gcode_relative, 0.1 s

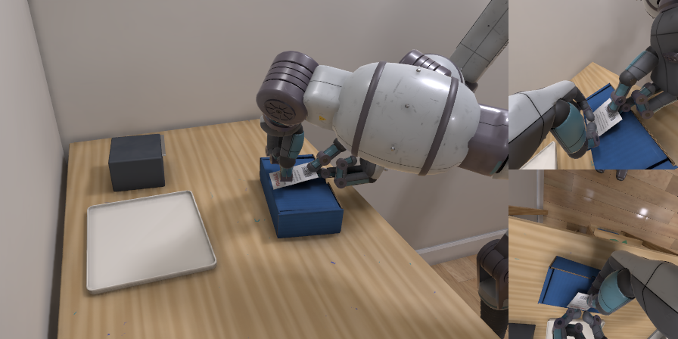R 645 -126 878, 91 -25 -33, -24 32 -92, 0, tips 21 47 153, 25 62 154, 9 55 79. L 715 -143 875, 0 -1 -100, 20 98 -1, 0, tips 24 -46 134, 27 -71 135, 8 -54 93. Base. Camera 1017 542 1321, -29 -81 -50, -94 33 1

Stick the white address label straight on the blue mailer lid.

T1 G91 G1 X0.0 Y0.0 Z0.0 A0.0 B0.0 C0.0 S0.2
T2 G91 G1 X0.0 Y-0.4 Z-5.5
